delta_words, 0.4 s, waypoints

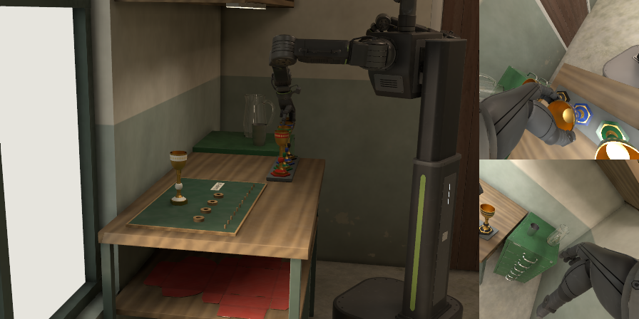R 548 210 2860, 0 100 0, -90 0 44, 81, tips 13 -10 103, 18 89 104, 3 90 105, -11 90 102, -24 88 86. L 202 452 2527, -18 94 -30, -47 -35 -81, 50, tips 13 -8 104, 21 -70 105, 6 -71 105, -8 -35 48, -18 -35 43. Base. Camera 1394, 0 23 97, 100 -1 0

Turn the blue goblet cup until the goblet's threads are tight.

R right 0 tipaway 0t500500500 L left 1 away 2 cw 66 close 14t499495500i499504500m500504500r499499500l500501500 B500500500
